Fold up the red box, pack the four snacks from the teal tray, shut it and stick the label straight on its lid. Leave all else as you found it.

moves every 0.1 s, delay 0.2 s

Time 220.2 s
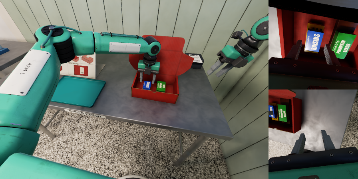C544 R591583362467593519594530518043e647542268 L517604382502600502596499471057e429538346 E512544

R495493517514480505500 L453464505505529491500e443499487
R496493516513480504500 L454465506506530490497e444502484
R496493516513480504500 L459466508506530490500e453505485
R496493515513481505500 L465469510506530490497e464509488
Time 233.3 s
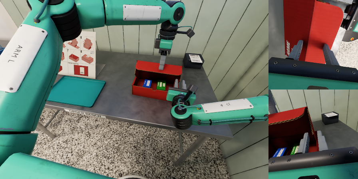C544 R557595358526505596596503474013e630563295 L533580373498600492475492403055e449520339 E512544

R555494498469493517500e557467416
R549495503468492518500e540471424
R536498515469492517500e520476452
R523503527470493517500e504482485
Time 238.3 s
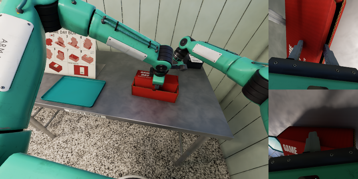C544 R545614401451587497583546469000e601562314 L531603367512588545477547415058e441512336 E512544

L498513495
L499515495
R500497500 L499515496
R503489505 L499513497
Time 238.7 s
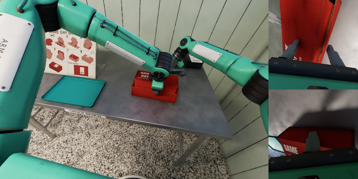C544 R545614401451587497583546469000e601562314 L530608365512588546477547415075e442514337 E512544

R508480508501500499514 L499512498e505506503
R523471498504500497500e513483493 L499510498
R540465483508499495525e541475478 L499507499
R552463475511497493500e552472468 L500504499
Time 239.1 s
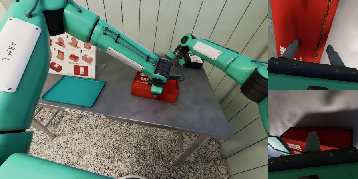C544 R547609403452587498584546470012e602558313 L530613364512588545477547415075e444516337 E512544

R552467476512495490504 L500501499
R545477486514489485500 L499491499
R536488497515483481500 L497479501498500500500
R527495504515480478500 L489468508495501499500
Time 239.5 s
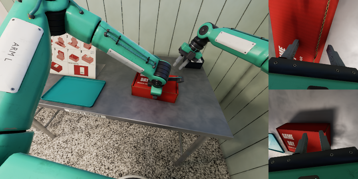C544 R568594394463592511590539482030e622547300 L530614365512588546477547415075e444516338 E512544

R523498508515480477500 L480465515491501498503
R520499510514480477500 L472467522487501496500
R520500511514480478500e501491497 L467470526484502496500e452513502
R520500511515480478500 L464473528483502496500e457517502
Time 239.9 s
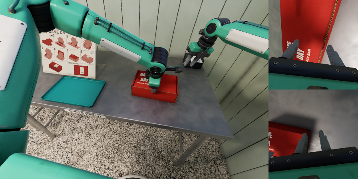C544 R580593396488596525599509515030e624543297 L525601369514592537477540411078e429515337 E512544

R520499511515480478500 L464473528483502496505e465520503
R520498511515480478500 L465472527483502496500e473521503
R519497511514480478500 L466472527483502496500e481519503
R518498510514480478500 L471477522486502497500e491515504
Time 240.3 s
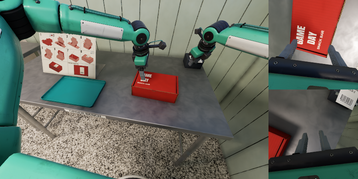C544 R589593401508589544587472540030e627539293 L510589381521597513476518404083e413522337 E512544

R518497511515480478500 L478482517489501498500e498510504
R518497511515480479500 L488489509494501499500
R518496510515480479500
R517497510515480478500
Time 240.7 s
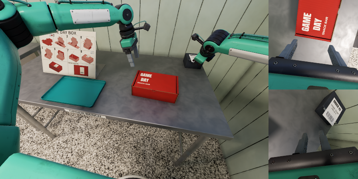C544 R597593406518573566558438553030e632540289 L499581390525597493475500403083e410526338 E512544

R516497510514481478500
R513497508512483481500
R509498506510486485500
R505498503506492492500
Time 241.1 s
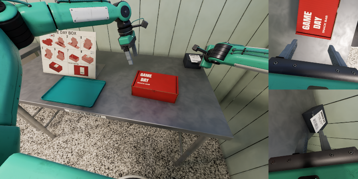C544 R604592411517552584520415549030e637543284 L499580390525597493474500403083e410526338 E512544

hold
R500498499501500500500
hold
hold
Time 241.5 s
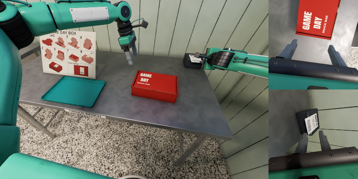C544 R606591412513544589506410544030e638545282 L499580390525597493474500403083e410526338 E512544

R502506505501500500500
R505514512503501500500
R508521519504502499500
R509525522505502499500e489525517
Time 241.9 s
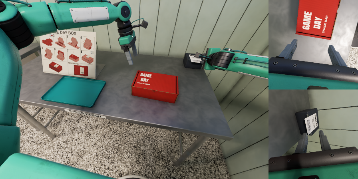C544 R607593414513543589506410543030e638548284 L499580390525597493474500403083e410526338 E512544

R509526523505501499500e487525518
R509524522505501499500
R507517520504501499500
R505511518
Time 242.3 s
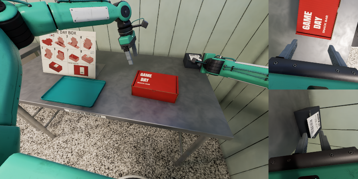C544 R611604423516537592506407536030e633558291 L499580390525597493474500403083e410526338 E512544

R504504516
R502502513
hold
R499499501501500500470
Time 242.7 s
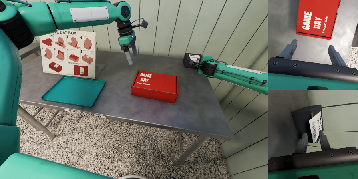C544 R613609431517535592506406534030e629563295 L499580390525597493474500403083e410526338 E512544

hold
R500499499
hold
hold
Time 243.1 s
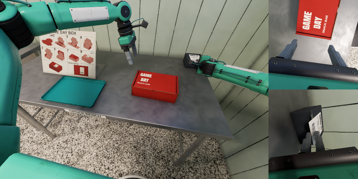C544 R613608433517534593506406533001e628563296 L499580390525597493474500403083e410526338 E512544

hold
hold
hold
R500503498
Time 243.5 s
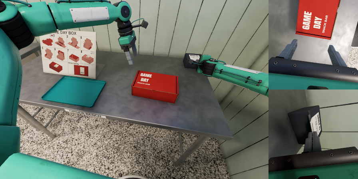C544 R613608433517532593507405532000e629564296 L499580390525597493474500403083e410526338 E512544

R500496497
R500487496
R499475492
R497466488
R495464484499500500500e506474492
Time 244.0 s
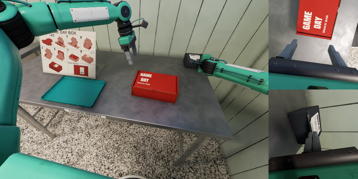C544 R613605432517533593506406533000e630559294 L499580390525597493474500403083e410526338 E512544

R493465480e508475489
R485471471e512481484
R477480461500501500500e514488482
R469490454e513493483
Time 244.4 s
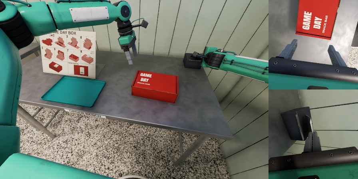C544 R611590425517534592506406534000e635549288 L499580390525597493474500403083e410526338 E512544

R465497452501501499500e511499486
R463501451e509503489
R463502451501501500500e507501491
R463501450e504500494
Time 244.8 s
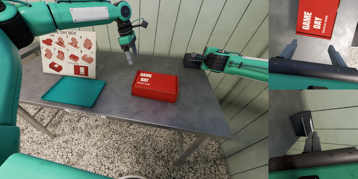C544 R598587406518534592506406533000e640548281 L499580390525597493474500403083e410526338 E512544

R462501450e501501498
R462500452500501500500e499501502
R460501454501502500500e495502509
R455502459e485500520
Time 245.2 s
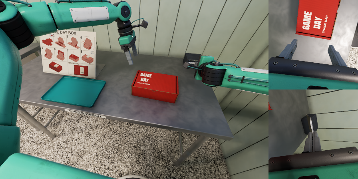C544 R582588385519533592506406532000e642547278 L499580390525597493474500403083e410526338 E512544

R449502465501501500500e476500530
R444502476501502500500e465501541
R441503485501502500500e455504547
R439503496502502500500e448504548
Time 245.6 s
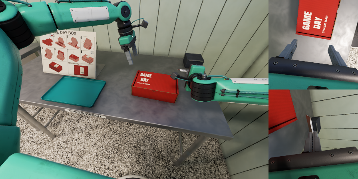C544 R563588369521532592507405531000e633547290 L499580390525597493474500403083e410526338 E512544

R442503502502503499500e444507545
R453502504e454506533
R467500503501501500500e466505521
R484500501e483503510
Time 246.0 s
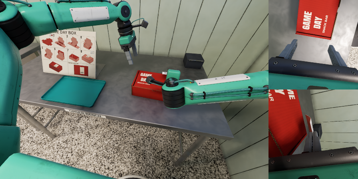C544 R539590368525530592507405529000e612549307 L499580390525597493474500403083e410526338 E512544

hold
hold
R501499499
R500499499
